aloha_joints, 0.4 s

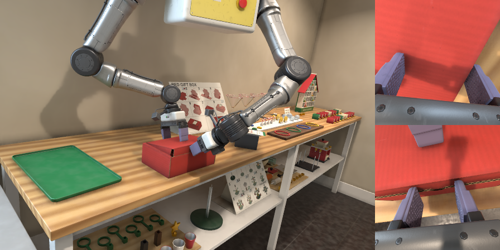R joints -42 7 -73 72 -101 -63 107, -129 53 956, 71 22 -66, 29 -96 -1, 50. L joints 20 31 -113 114 23 -68 31, 3 92 954, -28 -9 -95, 91 28 -30, 92. Torso joints 759. Base. Camera -892 542 1281, 84 -47 -26, -46 -88 11
[0.357, 0.546, -1.977, 1.984, 0.396, -1.187, 0.534, 0.98, -0.733, 0.128, -1.280, 1.253, -1.757, -1.091, 1.872, 0.53, 0.759, 0.000, 0.000, 0.000]

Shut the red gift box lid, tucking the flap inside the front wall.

[0.285, 0.510, -1.998, 1.960, 0.150, -1.317, 0.634, 0.98, -0.784, 0.149, -1.309, 1.247, -1.795, -1.151, 1.898, 0.53, 0.759, 0.000, 0.000, 0.000]
